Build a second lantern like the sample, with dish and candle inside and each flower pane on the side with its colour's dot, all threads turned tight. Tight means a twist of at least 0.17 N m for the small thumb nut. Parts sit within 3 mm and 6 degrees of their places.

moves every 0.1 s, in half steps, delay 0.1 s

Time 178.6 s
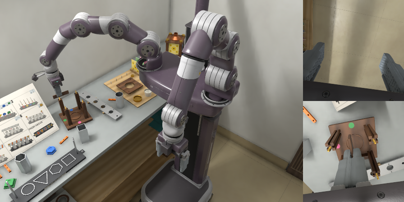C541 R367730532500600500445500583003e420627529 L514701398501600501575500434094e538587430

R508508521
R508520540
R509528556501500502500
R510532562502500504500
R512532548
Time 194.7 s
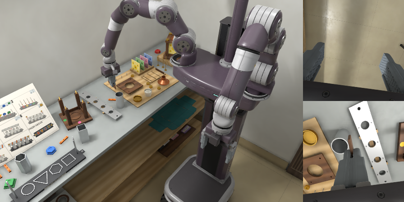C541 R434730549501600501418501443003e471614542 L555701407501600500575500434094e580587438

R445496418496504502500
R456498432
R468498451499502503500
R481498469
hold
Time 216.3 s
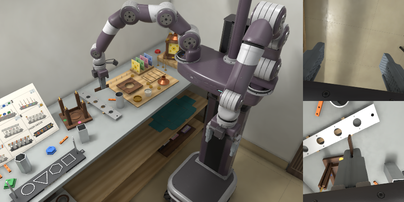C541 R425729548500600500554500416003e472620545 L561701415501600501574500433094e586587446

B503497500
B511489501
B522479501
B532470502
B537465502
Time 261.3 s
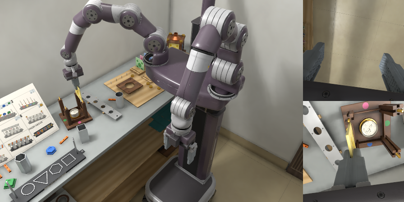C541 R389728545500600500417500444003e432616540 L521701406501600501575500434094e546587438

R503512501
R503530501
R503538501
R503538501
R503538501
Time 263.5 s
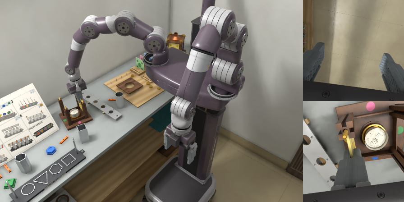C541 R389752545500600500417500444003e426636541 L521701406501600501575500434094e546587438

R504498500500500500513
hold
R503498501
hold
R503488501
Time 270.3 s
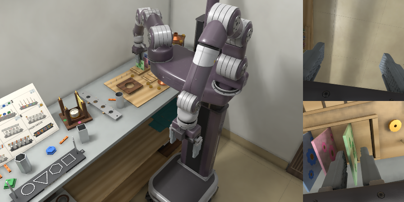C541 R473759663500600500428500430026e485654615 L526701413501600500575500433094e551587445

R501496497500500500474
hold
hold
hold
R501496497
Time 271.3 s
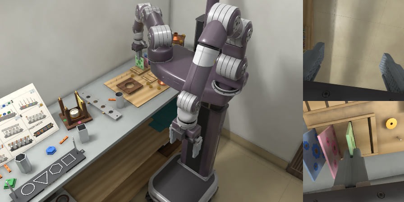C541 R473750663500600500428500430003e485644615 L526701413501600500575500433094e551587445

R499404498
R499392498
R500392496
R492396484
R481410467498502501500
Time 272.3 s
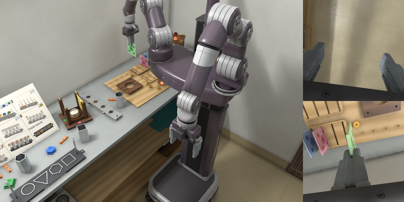C541 R458716640501600501426501433003e478607597 L526701413501600500575499433094e551587445

R440498400498504501500
R441498402498504501500
R440498400498504501500
R440498400498504501500
R439498403498504501500
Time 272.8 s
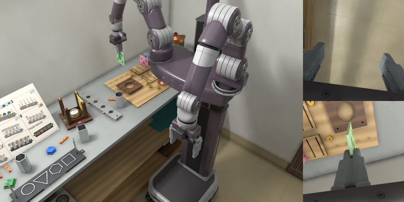C541 R441715613501600501423501436003e467601583 L526701413501600500575500433094e551587445

R438498401496504502500
R440498400496504502500
R440498400499504503500
R440498400499504503500
R439498403498504501500
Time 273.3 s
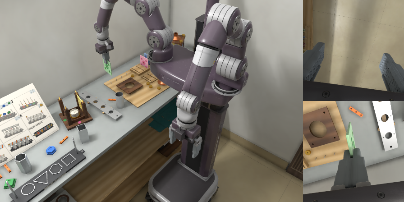C541 R423715586500600501420501439003e457600567 L526701413501600500574500433094e551587445

R439498403498504501500
R438498401498504501500
R438498401498504501500
R439498403498504501500
R440498405499504503500
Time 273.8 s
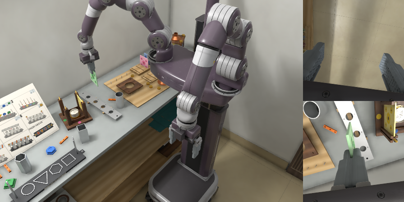C541 R406715560501600501418501443003e447603551 L526701413501600500574500433094e551587445

R446498413499504503500
R454500424
R464498440496502502500
R475498459
R488496479
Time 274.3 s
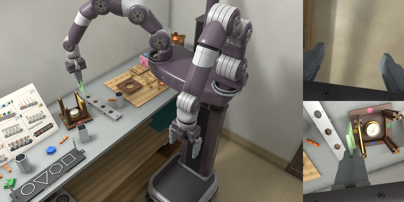C541 R394715541501600500417501445003e442607540 L526701413501600501574500433094e551587445

hold
R502498499
hold
hold
hold
hold
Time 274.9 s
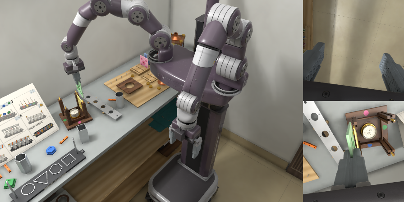C541 R394716540500600500417500445003e442608540 L526701413501600501575500433094e551587445

R505496502
hold
hold
R503498501
hold
B504500500
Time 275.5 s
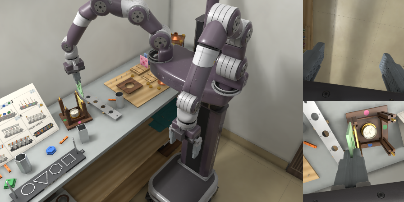C541 R394715541500600500417500445003e442608540 L526701413501600501575500433094e551587445

B515500501
B528499501
B535499501
B532499501
B519499501
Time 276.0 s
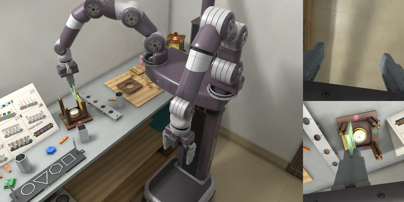C541 R384716529501600500417500444003e432608530 L516702402501600501575500434094e542587435

hold
R517490516499502503500
R515490513
R504496498500500500500
hold
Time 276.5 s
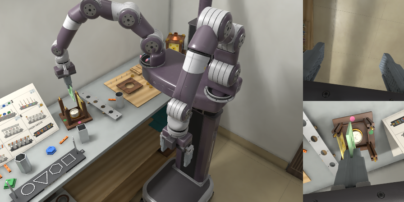C541 R385715530500600499416499445003e431607529 L517700403501600500575500434094e541587434

R493504490
hold
hold
hold
hold
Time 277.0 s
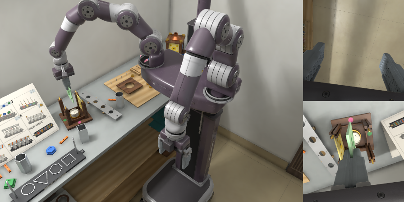C541 R383715529500600500417500445003e431607529 L516701402501600501575500434094e541587434

R483506502
R459514502
R444520507498500501500
R441524511
R458524509498500501500
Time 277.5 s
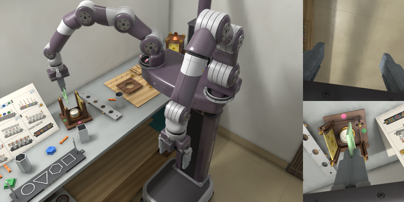C541 R372720530501600499417500445003e425618530 L516701401501600501575500434094e541587434

R478524506
R492520502
R500514500
R504508500
R503500501
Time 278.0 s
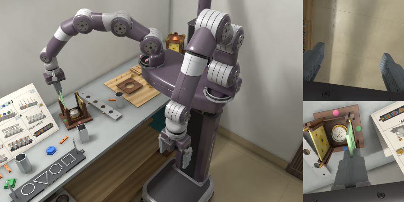C541 R369726531501600499417500445003e422624530 L516701402501600501575500434094e541587434

hold
hold
hold
R502498499
R502500499
hold
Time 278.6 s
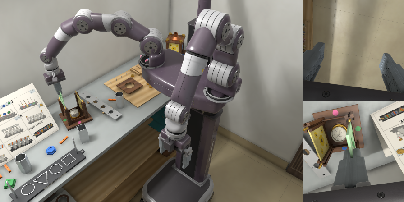C541 R368726531501600499417500445003e422624530 L516701402501600501575500434094e541587434

hold
R503502501
R503506501
R503504501
R502502499
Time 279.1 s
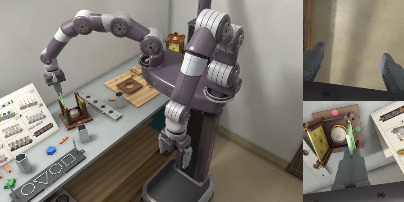C541 R368727531501600499417500445003e421625530 L516701402501600501575500434094e541587434

R502500499
hold
hold
R504514500
R503530501
R503536501
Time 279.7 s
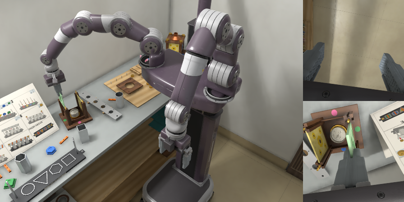C541 R368730531501600499417500445003e421628530 L516701402501600501575500434094e541587434

R503538501
R504538500
R504536498
R504536498
R504538500
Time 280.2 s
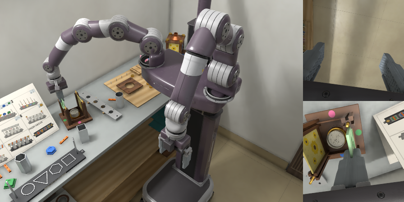C541 R368741531501600499417500445003e419637530 L516701402501600501575500434094e541587434

R503536501
R503532501
R504522500
R504514498
R504506498
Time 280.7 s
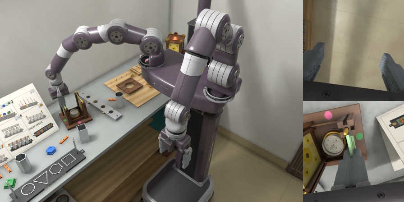C541 R368750531501600499417500445003e418644530 L516701402501600501575500434094e541587434

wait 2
R504498500
hold
R504498498
R504498498
hold
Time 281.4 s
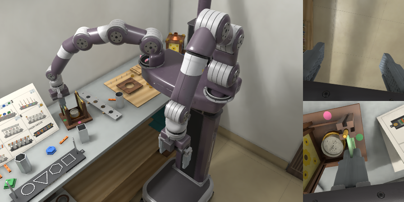C541 R368751531500600499417500445003e418645530 L516701402501600501575500434094e541587434

hold
R504498498498500501513
hold
R503494501
hold
R503488501
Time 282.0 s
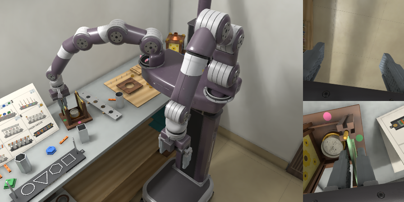C541 R368751531500600498417499445016e418644530 L516701402501600501575500434094e541587434

R503472501
R504446503
R507420505
R526424527502498499500
R552452561501496497500
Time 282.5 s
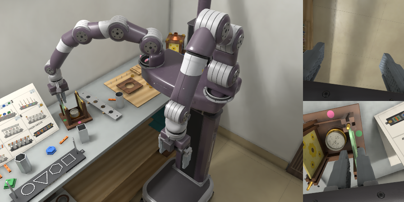C541 R369738532499600499417499445016e421630532 L516701402501600501575500434094e541587434

R570476586499496498500
R578490596500496500500
R579498595502496499500
R579498595501496497500
R578498593502496499500
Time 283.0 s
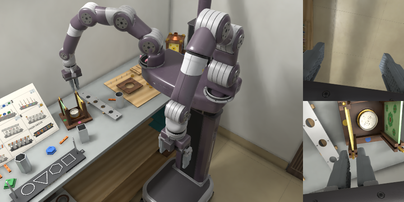C541 R388734556500600499419499441016e429619548 L516701402501600501575500434094e541587434

R579498595502496499500
R579498595502494499500
R579500595
R580500597501496497500
R580498597501496497500
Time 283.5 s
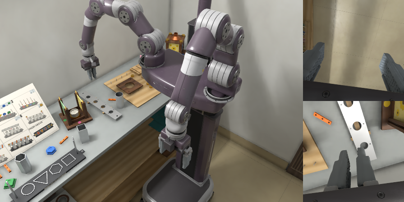C541 R409734582499600499421499438016e440616566 L516701402501600501575500434094e541587433

R580498597502496499500
R579500595502494499500
R579500595
R577500596502496499500
R578500598502496499500
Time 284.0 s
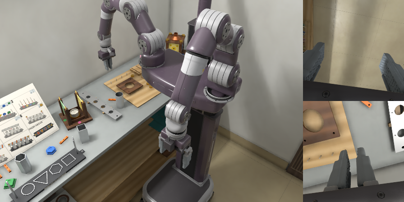C541 R430734608500600498424499435016e455617582 L516701402501600501575500434094e541587433

R579500595502496499500
R577498594502496499500
R577498594504496498500
R574500593504496498500
R567500583502496499500
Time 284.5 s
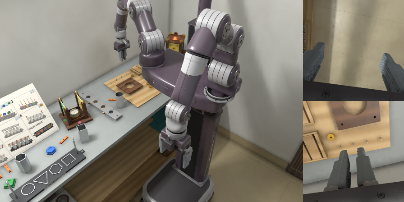C541 R451734634500600499427499432016e469624595 L516701402501600501575500434094e541587433

R556500566502496499500
R541500549
R526498530502498499500
R511498510
hold
